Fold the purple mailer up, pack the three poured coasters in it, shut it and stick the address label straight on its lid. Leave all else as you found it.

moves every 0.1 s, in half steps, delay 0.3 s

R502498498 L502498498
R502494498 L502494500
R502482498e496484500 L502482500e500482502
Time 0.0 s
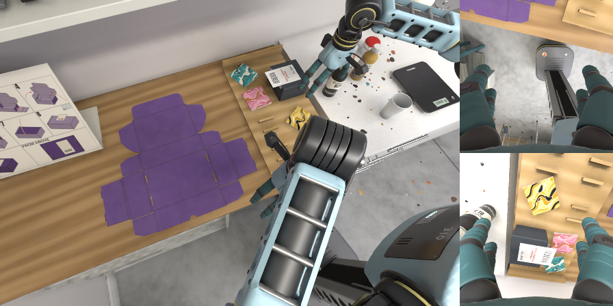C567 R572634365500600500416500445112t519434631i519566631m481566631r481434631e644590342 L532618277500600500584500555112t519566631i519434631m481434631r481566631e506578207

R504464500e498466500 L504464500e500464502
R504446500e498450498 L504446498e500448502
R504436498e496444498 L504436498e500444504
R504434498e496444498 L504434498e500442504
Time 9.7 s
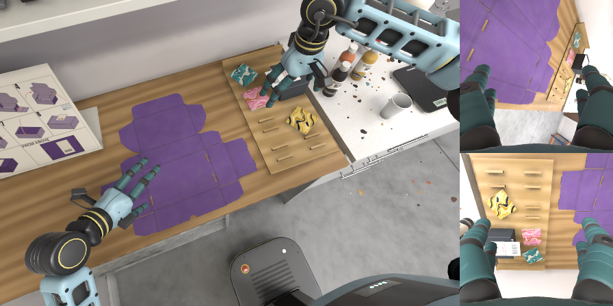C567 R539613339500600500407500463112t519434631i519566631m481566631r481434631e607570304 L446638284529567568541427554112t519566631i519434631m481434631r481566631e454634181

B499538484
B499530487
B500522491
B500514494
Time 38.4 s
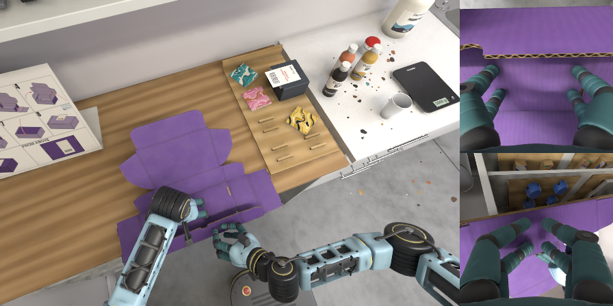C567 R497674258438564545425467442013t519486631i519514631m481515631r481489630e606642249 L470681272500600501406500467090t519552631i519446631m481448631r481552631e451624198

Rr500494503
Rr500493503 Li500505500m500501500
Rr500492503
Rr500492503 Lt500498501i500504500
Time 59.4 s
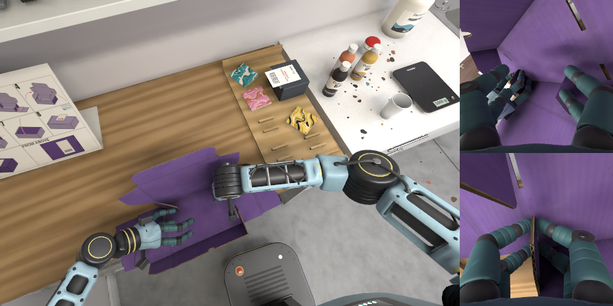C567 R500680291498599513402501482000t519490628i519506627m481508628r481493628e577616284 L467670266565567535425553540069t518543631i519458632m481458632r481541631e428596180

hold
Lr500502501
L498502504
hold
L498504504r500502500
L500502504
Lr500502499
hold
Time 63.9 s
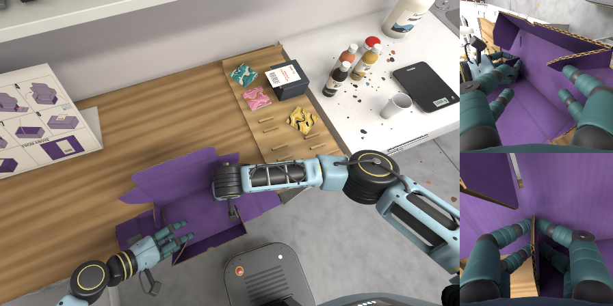C567 R500680291498599513402501482000t519490628i519506627m481508628r481493628e577616284 L469663256564564542446576465064t518540631i519460631m481460631r481540631e432585169

hold
hold
L472496499
L445492494
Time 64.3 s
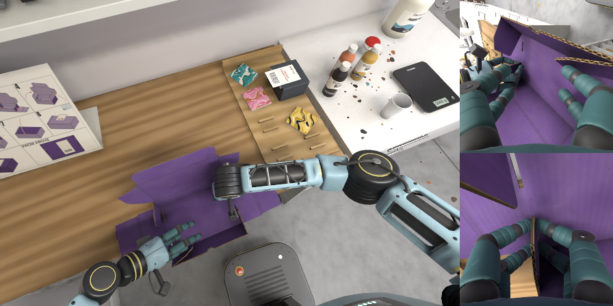C567 R500680291498599513402501482000t519490628i519506627m481508628r481493628e577616284 L473664255564564542446577465063t518539631i519460631m481460631r481540631e431585170

L429496482t501501500
L435504476496500504500
L454516485485506526500
L470524506472512552500t500501500
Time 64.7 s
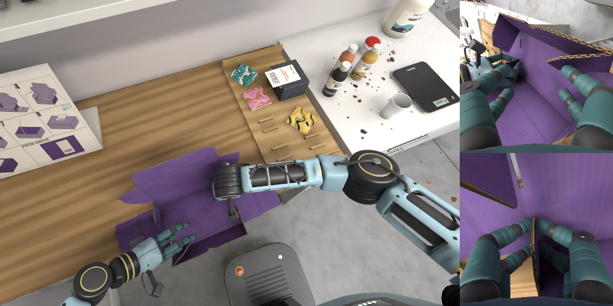C567 R500680291498599513402501482000t519490628i519506627m481508628r481493628e577616284 L468663254564564542446577465062t518539631i519460631m481460631r481540631e432585169

L479534523462518573500
L479538531458518586500
L487540528455518594500
L495534525459514594500t500495500i500504500m500504500r500495500
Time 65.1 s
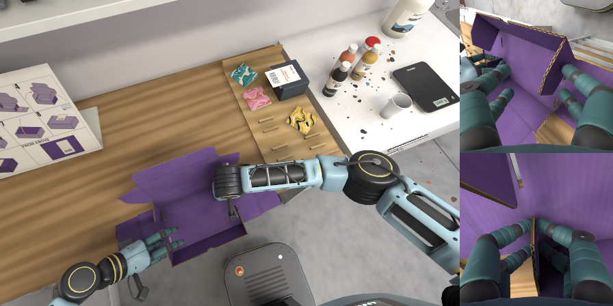C567 R500680291498599514402501482000t519490628i519506627m481508628r481493628e577616284 L460666252554578532433563461064t519540631i519460631m481460631r481540631e432583169

L495518527472508570500
L492504531t500495500i500504500m500504500
L489496529496500517500t500495500i500505500m500505500r500495500
L491496527t500495500i500505500m500505500r500495500
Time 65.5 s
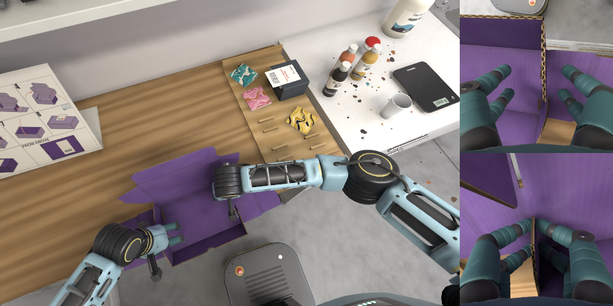C567 R500680291498599513402501482000t519490628i519506627m481508628r481493628e577616284 L458673254512599503409512460061t519538631i519461631m481461631r481538631e428595181

L494498519t500495500i500505500m500505500r500495500
Lt500495500i500505500m500505500r500495500
L498500504t500495500i500505500m500505500r500495500
Lt500495500i500506500m500506500r500495500
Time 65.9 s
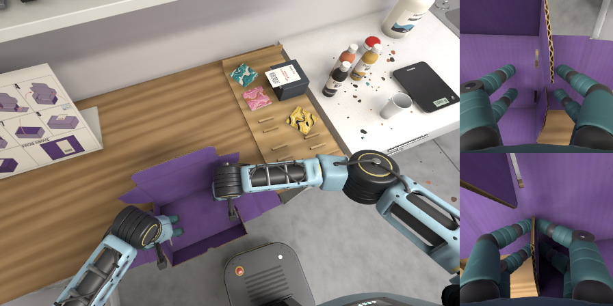C567 R500680291498599513402501482000t519490628i519506627m481508628r481493628e577616284 L456673259500600499408500460050t519532631i519466631m481466631r481533631e428603189

Lt500495500i500506500m500506500r500495500
Lt500495500i500506500m500506500r500494500
Lt500495500i500506500m500506500r500494500
L500500500t500495500i500506500m500506500r500494500
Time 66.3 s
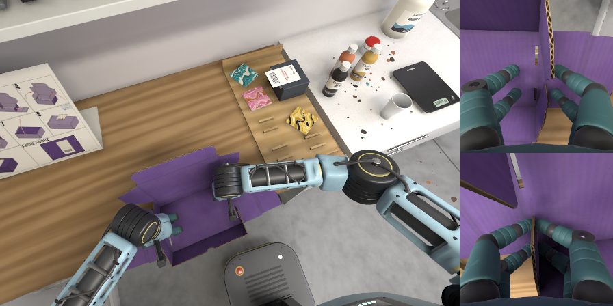C567 R500680291498599513402501482000t519490628i519506627m481508628r481493628e577616284 L455673259500600500408500460038t519526631i519472632m481472632r481528631e428604190

Lt500495500i500506500m500506500r500494500
Lt500495500i500506500m500506500r500494500
Lt500495500i500506500m500506500r500494500
L498500502t500495500i500506500m500506500r500494500
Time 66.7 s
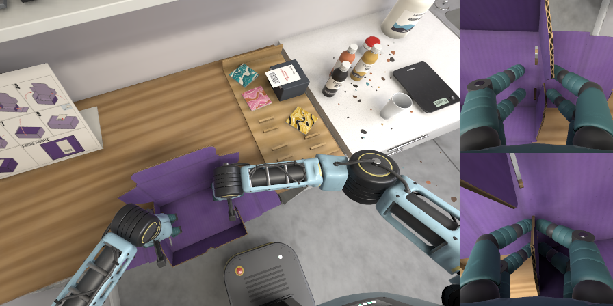C567 R500680291498599513402501482000t519490628i519506627m481508628r481493628e577616284 L455673259500600500408500460026t519520631i519478632m481478632r481522631e428604190

Lt500495500i500506500m500506500r500494500
Lt500495500i500506500m500506500r500494500
Lt500495500i500506500m500506500r500494500
L500502502t500495500i500506500m500506500r500494500
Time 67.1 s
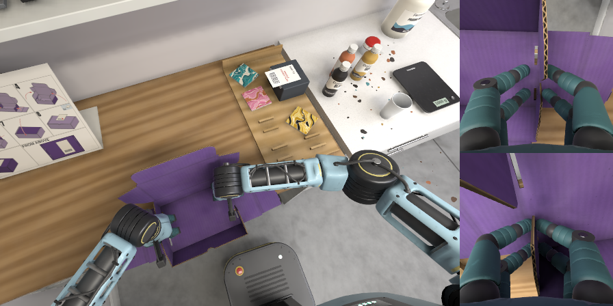C567 R500680291498599513402501482000t519490628i519506627m481508628r481493628e577616284 L455673259500600500408500460014t519515631i519485632m481485632r481515632e428604190

L503508508t500494500i500506500m500506500r500494500
L508516515t500494500i500505500m500505500r500494500
L510524519t500497498i500505497m500505497r500495497
L513530521t500495496i500511494m500510494r500490494
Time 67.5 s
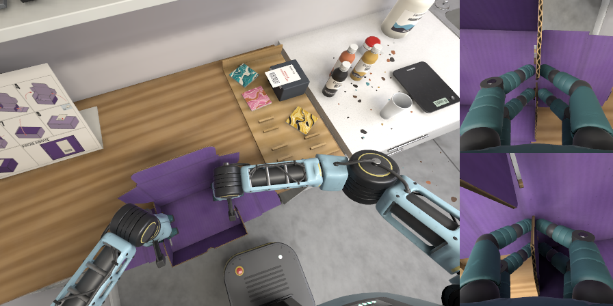C567 R500680291498599513402501482000t519490628i519506627m481508628r481493628e577616284 L455673259500600500408500460002t519509631i519491632m481491632r481509632e428604190

L514534518t500493495i500515491m500514492r500486492
L514536516i500514493m500513493
L509536511i500512494m500512495r500488495
L503534508
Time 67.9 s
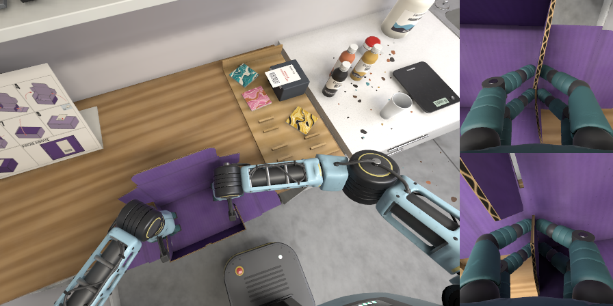C567 R500680291498599513402501482000t519490628i519506627m481508629r481493628e577616284 L456676262500600500408500460000t519508631i519493631m481493631r481508631e429607192

L500530504500500500500m500512495
L500526502
hold
hold
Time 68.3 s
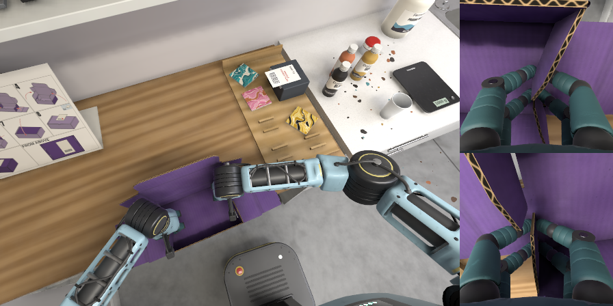C567 R501681291498599513402501482000t519490628i519506627m481509629r481493629e577616284 L458680264500600500408500460000t519508630i519493631m481493630r481507631e430610195

hold
R500502500498484500500t500501501i500498500m500497499r500503499
R502486498494472499500t500501500i500501500m500501500r500499500
R504468496494470499500t500497500i500502500m500502500r500498500
R507450495496476500500t500495499i500503499m500505500r500496499
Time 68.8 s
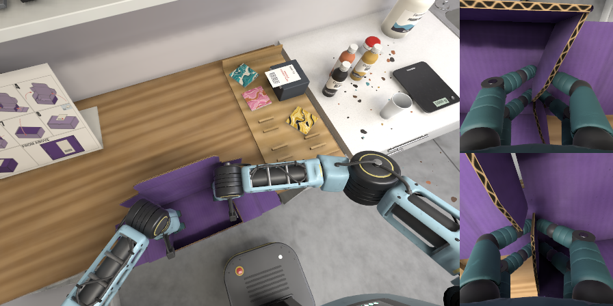C567 R501681291498599513402500482000t518491628i519506627m481509629r481493629e577616284 L458681264499600500408500460000t519508630i519494630m481493630r481508631e430611195

R511442495496482500500t500487501i500512500m500513501r500486500
R514440496496486500500t500496502i500504501m500505501r500493501
R518448500495492507500t500485503i500517502m500515502r500483502
R520454502493498513500t500479503i500523502m500522502r500478502
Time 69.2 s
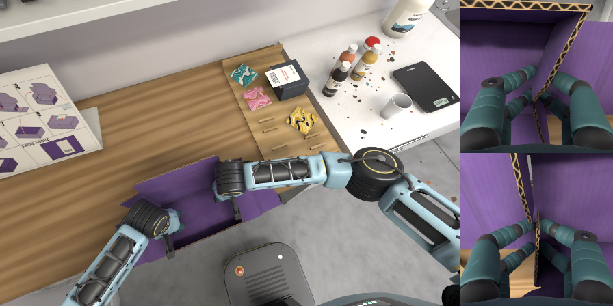C567 R501676290497599510405500468006t518489628i519511629m481510629r481491629e579615286 L458681264500600500408500460000t519508630i519494630m481493630r481508630e430611195

R527464503490504521500t500480501i500523501m500521501r500479501
R531468504489508527500t500487500i500515500m500515500e579504521
R533472504490512531500
R535474506490512531500t500498500i500502500r500497500
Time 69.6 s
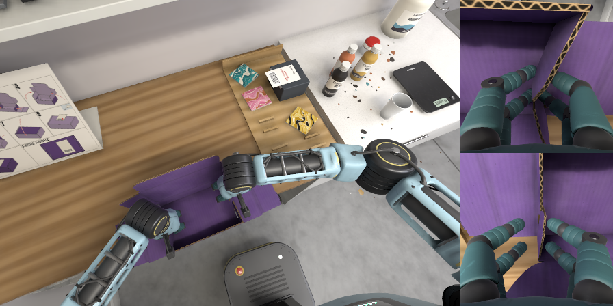C567 R504667290493599508407496463036t518474631i519525631m481524631r481475631e584612289 L458681264500600500408500460000t519508630i519494630m481493630r481508630e430611195

R541478505488512534500m500502500
R553486504488514536500
R581498503487516542500
R609512499485518546500
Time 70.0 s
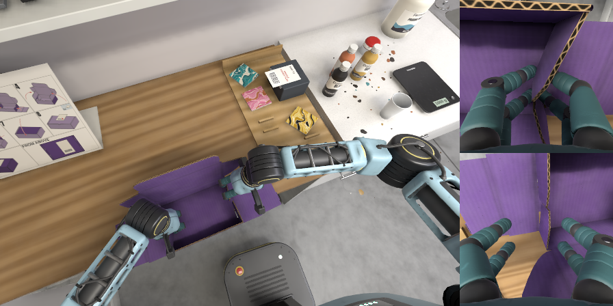C567 R509661290476597503408478468063t518461631i519540631m481539631r481461631e598613293 L458681264500600500408500460000t519508630i519494630m481493630r481508630e430610195

R629522497484518550500
R636528496482520552500
R638530494482520552500
R630536491484518550500
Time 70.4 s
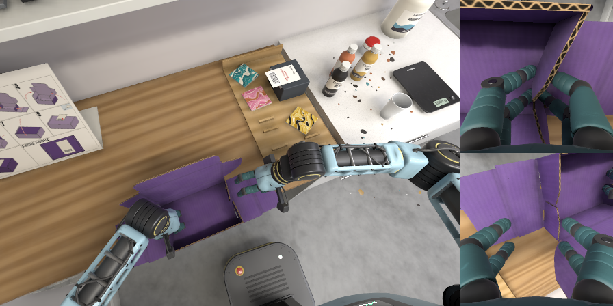C567 R521660290454589499413455479063t518460631i519540631m481540631r481461631e622618290 L458681264500600500408500460000t519508630i519494630m481493630r481508630e430610195

R580562480490514535500
R523588469494508519500
R471592463
R448572466
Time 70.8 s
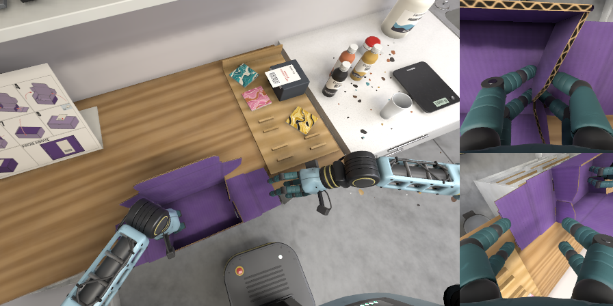C567 R544664289429571497430429494063t518460631i519540631m481540631r481460631e655616272 L458681264499600500408499460000t519508630i519494630m481493630r481508630e430610195

R440536473e459548515
R444502483500498500500
R449468496500488500500
R455442511500478500500
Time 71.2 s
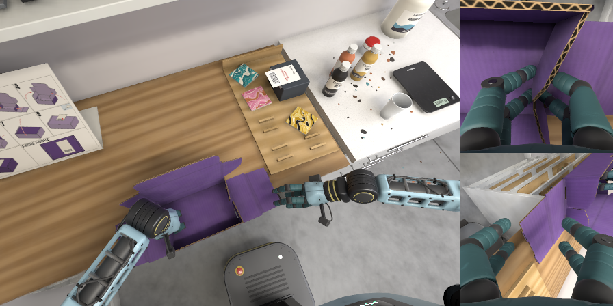C567 R544677283423564498436423498063t518460631i519540631m481540631r481460631e657620267 L458681264499600500408499460000t519508630i519494630m481493630r481508630e430610195

R448424520500464498500
R434412518500456500500
R413406500500456500500
R399408480500464500500
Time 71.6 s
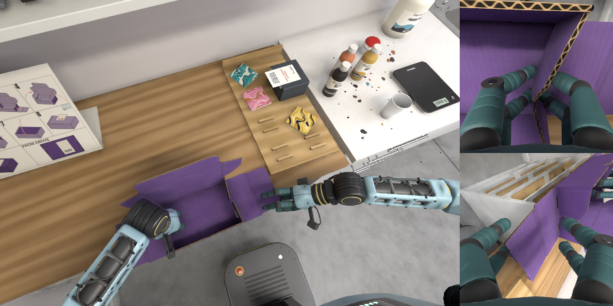C567 R536674281423564494436423495063t518460631i519540631m481540631r481460631e651624272 L458681264499600500408499460000t519508630i519494630m481493630r481508630e430611195

R385422463500474500500
R382440456500480500500
R399462460t500502500
R428482470
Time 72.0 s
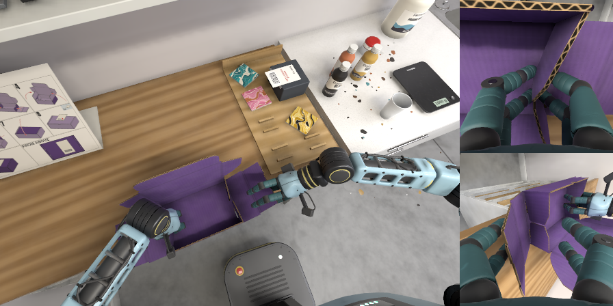C567 R523659281427564476439423480065t518459631i519540631m481540631r481460631e638622282 L458681264499600500408499460000t519508630i519494630m481494630r481508630e430610195

R460494485e465498510
hold
Rr500503500
Rr500504500
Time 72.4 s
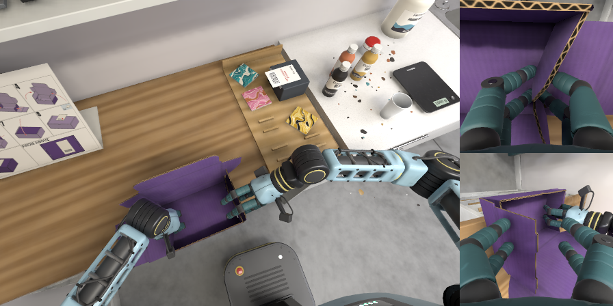C567 R506651274430565470441424474064t518460631i519540631m481540631r481459631e620623288 L458681264499600500408499460000t519508630i519494630m481493630r481508630e430610195

Rt500503500r500505500
hold
R507500507500504500500t500505500i500497500m500497500r500506500
R528498519500508500500
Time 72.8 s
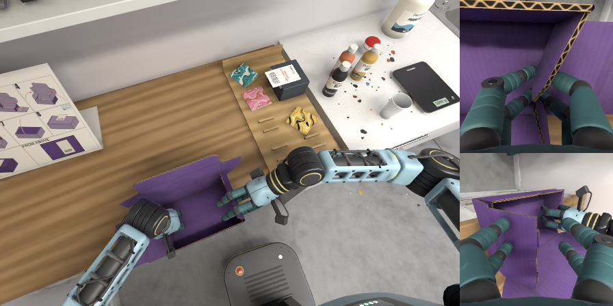C567 R505651273430565470441424474065t518459631i519540631m481540631r481457631e619623289 L458681264499600500408499460000t519508630i519494630m481494630r481508630e430611195

R550498528500514498500t500505500i500495500m500495500
R565498535500518498500t500501500i500495500m500495500r500505500
R569498536500518496500t500499500i500495500m500495500r500505500
R569500538500518496500i500495500m500495500r500505500
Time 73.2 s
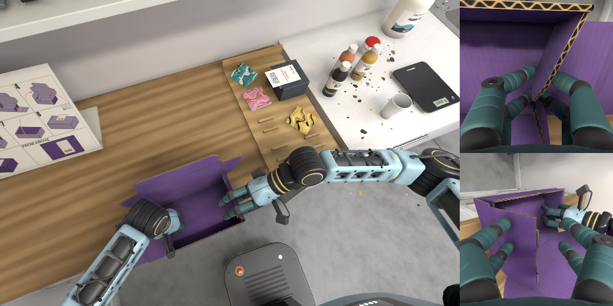C567 R506650274430565471440424475061t518461631i519538631m481538631r481460631e621622289 L458681264499600500408499460000t519508630i519494630m481494630r481508630e430611195

R567502538500518496500i500495500m500495500r500505500
R567508538500520498500i500495500m500495500r500505500
R567512538500520498500i500495500m500495500r500505500
R567514538500520498500i500495500m500495500r500505500
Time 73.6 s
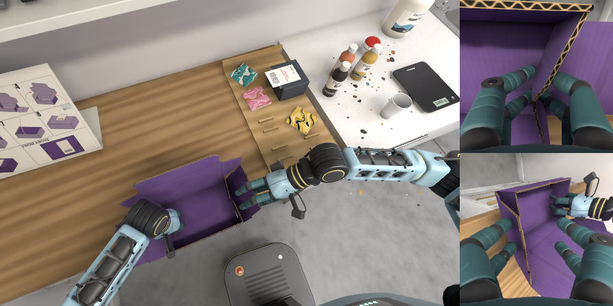C567 R517650280428566479437425481055t518462631i519533631m481533631r481465631e632620286 L458681264499600500408499460000t519508630i519494630m481494630r481508630e430611195

R567514536500518498500i500495500m500495500r500511500
R565516537500518500500i500495500m500495500r500505500
R556524534500516500500i500495500m500495500r500505500
R541540525500512500500i500495500m500495500r500504500
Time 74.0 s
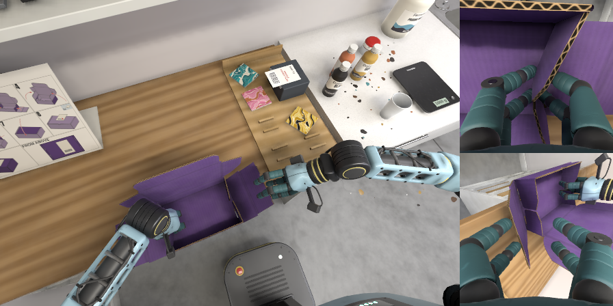C567 R529651287427567488434425489050t518462631i519528631m481528631r481470631e644617281 L458681264499600500408499460000t519508630i519494630m481494630r481508630e430611195

R524556515t500503500i500497499m500497499r500503499
R511568507500504498500t500511499i500488496m500487496r500514496
R485568496500496498500t500511500i500499500m500499500r500501500e482522504
R450558482500484498500t500512500i500501501e452536524
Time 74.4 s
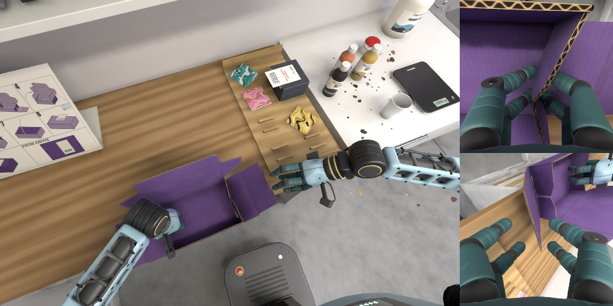C567 R539655292425566495434425495045t518462631i519522631m481523631r481477631e653614275 L458681264499600500408499460000t519508630i519494630m481494630r481508630e430611195

R418544469500472500500t500505501i500509502m500510502r500490502e428542539
R403528461500466500500i500508501
R407514461504464500500t500494500i500513500m500511500r500489500
R419504461510460501500i500513500
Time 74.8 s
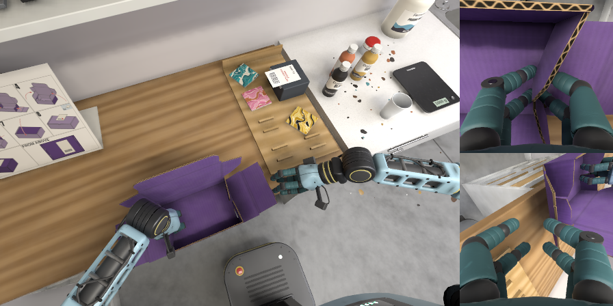C567 R538665292426567493434425494029t518472631i519518630m481518630r481482630e651618275 L458681264499600500408499460000t519508630i519494630m481494630r481508630e430611195

R432496466512464503500t500490500i500516500m500511500r500489500
R440488471i500515500
R445484476504490502500t500490500i500517499m500511500r500489500
R447484480i500516499
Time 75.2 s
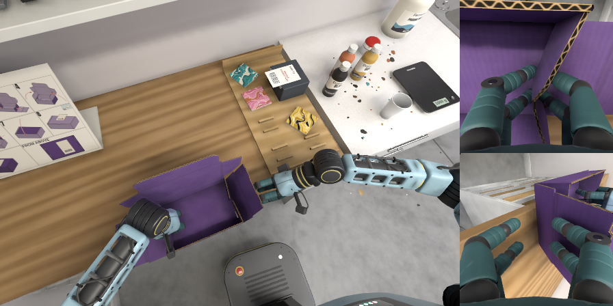C567 R523669284429567479437426478042t518471631i519529631m481528631r481472631e637625282 L458681264499600500408499460000t519508630i519494630m481494630r481508630e430611195

R451488482i500518499m500510500
Ri500514499
R483498494t500499500i500506500m500507500
Ri500494501
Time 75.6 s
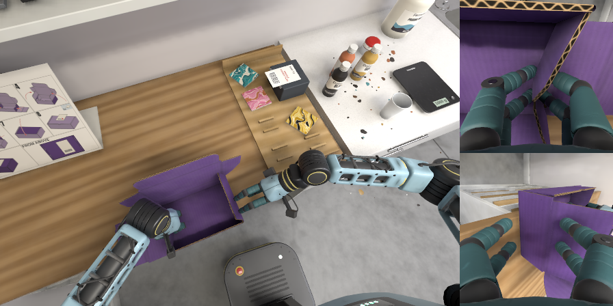C567 R515666280430567474441426469062t518461631i519539630m481536631r481462631e628626284 L458681264499600500408499460000t519509630i519494630m481494630r481508630e430611195

Ri500491501m500506500
Ri500491501
hold
R496504502i500494501m500499500
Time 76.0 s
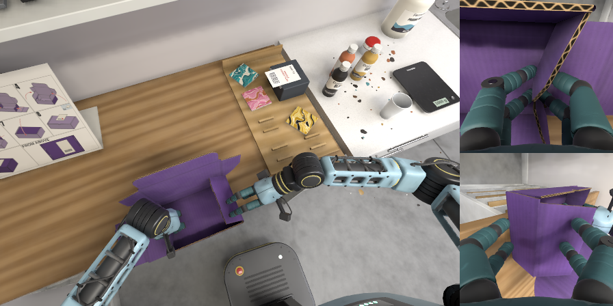C567 R511665278430566474441426469076t518459631i519551630m481541631r481459631e625627285 L458681264499600500408499460000t519509630i519494630m481494630r481508630e430611195

R490506499502500496500t500499500r500498500
R477508495505500491500i500494501
R467512490508502483500t500501500i500496501m500497501r500503500
R467516490511502475500t500506500i500492501m500492501r500509500
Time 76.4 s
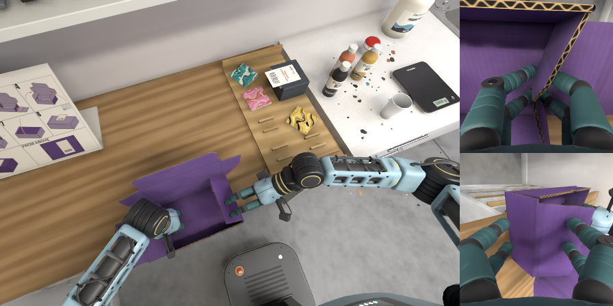C567 R511665278430566474441425469071t518459631i519546630m481545631r481459631e625627285 L458681264499600500408499460000t519509630i519494630m481494630r481508630e430611195

R471518491518504468500t500511499i500486499m500484499r500518498
R481518494526506463500t500519497i500474496m500473496r500528495
R487518495532506460500i500479497m500478496r500521496
R492518497534508460500t500496501i500501500m500505500r500495501
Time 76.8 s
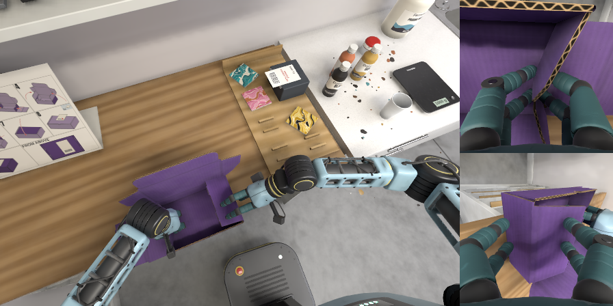C567 R507667276435572477436431467065t518460631i519541631m481542631r481460631e619626287 L458681264499600500408499460000t519509630i519494630m481494630r481508630e430611195

R490520497534508462500t500494502i500504501m500511502r500494502
R490522499532508462500t500492502i500506501m500515502r500493501
R494524501530508460500t500501501i500499501m500502501r500499501
R498520504526508461500t500503500r500503500
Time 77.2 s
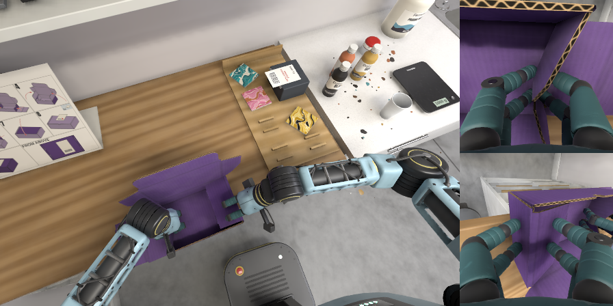C567 R506669275451587491422452459038t518473629i519528630m481522629r481472630e607623290 L458681264499600500408499460000t519509630i519494630m481494630r481508630e430611195

R500518504520508461500t500505500i500500501m500495500r500505500e427474495
R501514506516508466500t500505500i500501500m500495500r500506500
R501512506513508472500t500506500m500495500r500506500
R503508506510506479500t500506500m500495500r500506500
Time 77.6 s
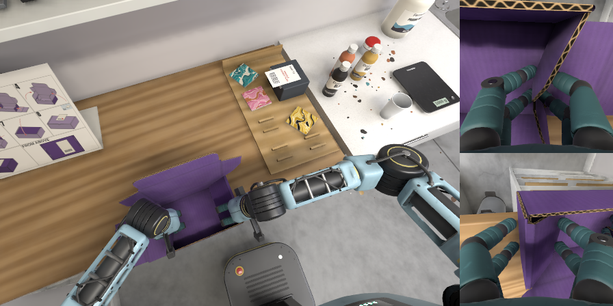C567 R505673275471595509413478457049t518468632i519534631m481532631r481467631e594619290 L458681264499600500408500460000t519508630i519494630m481494630r481508630e430611195

R505506505t500506500m500499500r500506500
R509502507502500498500t500501500i500499500m500498500r500502500
R509500507498498504500t500505498i500490499m500490498r500508498
R509500507497498508500
